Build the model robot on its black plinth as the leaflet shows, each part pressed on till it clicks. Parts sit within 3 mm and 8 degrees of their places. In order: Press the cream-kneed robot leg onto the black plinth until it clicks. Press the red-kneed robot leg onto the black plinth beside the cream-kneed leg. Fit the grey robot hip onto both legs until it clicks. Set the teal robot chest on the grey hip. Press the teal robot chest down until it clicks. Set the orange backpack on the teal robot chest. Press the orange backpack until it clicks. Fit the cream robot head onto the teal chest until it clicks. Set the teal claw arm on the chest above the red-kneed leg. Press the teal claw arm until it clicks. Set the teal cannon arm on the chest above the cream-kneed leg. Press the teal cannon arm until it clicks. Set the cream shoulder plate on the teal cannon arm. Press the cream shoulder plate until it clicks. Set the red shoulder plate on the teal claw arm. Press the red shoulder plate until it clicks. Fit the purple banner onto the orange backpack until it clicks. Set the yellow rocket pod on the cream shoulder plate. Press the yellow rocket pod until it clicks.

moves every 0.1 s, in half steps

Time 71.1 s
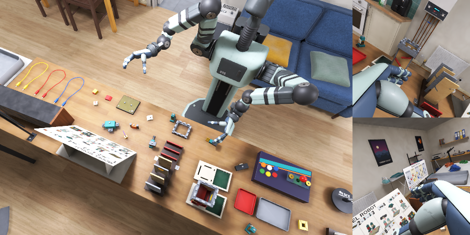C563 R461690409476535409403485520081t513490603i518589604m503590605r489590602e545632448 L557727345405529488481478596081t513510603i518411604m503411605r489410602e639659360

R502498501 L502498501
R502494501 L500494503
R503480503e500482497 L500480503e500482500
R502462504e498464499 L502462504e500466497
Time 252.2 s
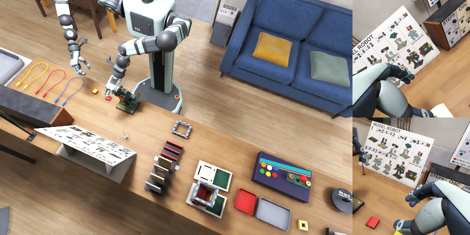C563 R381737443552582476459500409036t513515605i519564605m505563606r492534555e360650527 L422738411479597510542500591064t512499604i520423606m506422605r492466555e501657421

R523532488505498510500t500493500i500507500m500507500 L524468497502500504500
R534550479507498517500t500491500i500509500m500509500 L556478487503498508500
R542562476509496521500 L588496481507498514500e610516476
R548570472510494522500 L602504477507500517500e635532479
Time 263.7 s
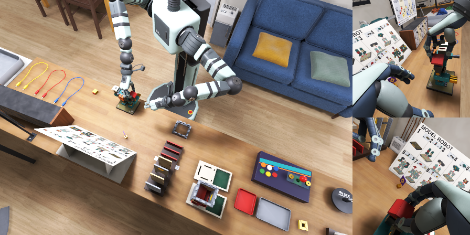C563 R449742408524596486457497410027t512518605i519557606m506558605r491537547e438647487 L482738392477582553591499541064t512499604i520423606m506422605r492466555e582696394

hold
R500500503503500500500
R500500503506500500500
R502502504504500498500
R500506503e490512496
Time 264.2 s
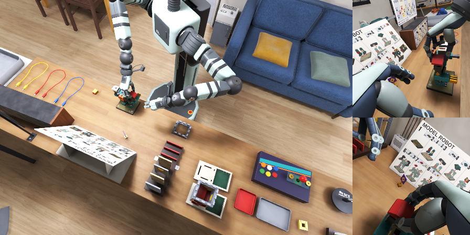C563 R449742408524596488457500410027t512518605i519557606m506558605r491537547e439647486 L482738392477582553591499541064t512499604i520423606m506422605r492466555e582696394

R500508503e484518497
R500508503e486518498
R500508503e490514496
R500508503e494512495
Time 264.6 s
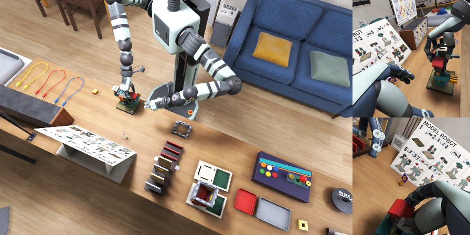C563 R449745408525596489457500410027t512518605i519557606m506558605r491537547e436650486 L481738392477582553591499541064t512499604i520423606m506422605r492466555e581696394

R502506504
hold
Rt502526491i499485495
hold
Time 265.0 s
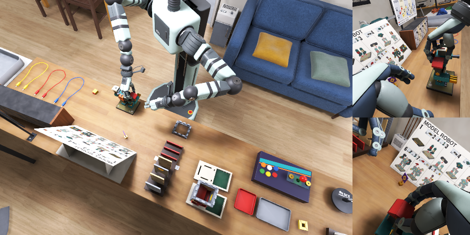C563 R449745408525596488456500410027t512518605i519557606m506557604r491537547e435651486 L482738392477582553591499541064t512499604i520423606m506422605r492466555e582696394

hold
Rt501514497i499493498m500495498
Rt501500500i499500500m500499500
Ri499501500m500501500
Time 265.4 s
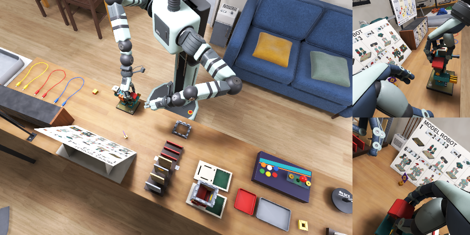C563 R449745408525596488456500410028t512517605i520557606m506558604r491537547e435651486 L482738392477582553591499541064t512499604i520423606m506422605r492466555e581696394

Rt500499500
Ri500501500m500501500
Rt500499500i500501500m500501500
Rt500495500i500505500m500505500
